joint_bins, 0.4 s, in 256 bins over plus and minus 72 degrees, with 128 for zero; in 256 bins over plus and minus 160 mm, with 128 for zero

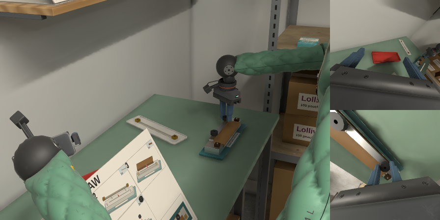R joints -6 55 -13 110 50 -85 145, 541 -506 890, 0 0 -100, 86 -51 0, 27. L joints 6 46 -13 116 -100 43 -21, 718 269 1129, 58 -72 -38, -70 -68 22, 110. Torso joints 941. Base. Camera 116 865 1584, 41 -81 -42, -90 -44 -3

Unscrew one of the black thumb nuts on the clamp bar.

135 139 113 128 135 138 62 51 128 128 128 128 128 128 128 255 128 128 128 128
